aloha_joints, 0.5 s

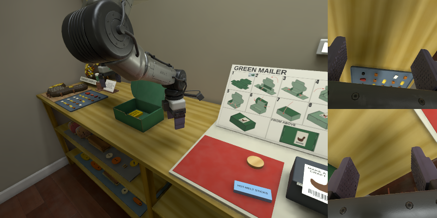R joints -48 30 -15 117 9 -64 42, 65 -285 121, 0 0 -100, -25 -97 0, 76. L joints -33 53 -67 128 -14 -70 8, -44 224 183, 0 0 -100, -95 -30 0, 94. Torso joints 751. Base. Camera -263 -781 478, 44 78 -45, 85 -52 -7
[-0.570, 0.931, -1.165, 2.241, -0.246, -1.220, 0.148, 1.00, -0.832, 0.516, -0.256, 2.049, 0.154, -1.114, 0.736, 0.81, 0.751, 0.000, 0.000, 0.000]

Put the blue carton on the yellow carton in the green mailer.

[-0.570, 0.929, -1.165, 2.239, -0.246, -1.220, 0.148, 1.00, -0.936, 0.656, 0.052, 1.873, 0.531, -0.919, 0.833, 0.97, 0.752, 0.000, 0.000, 0.000]
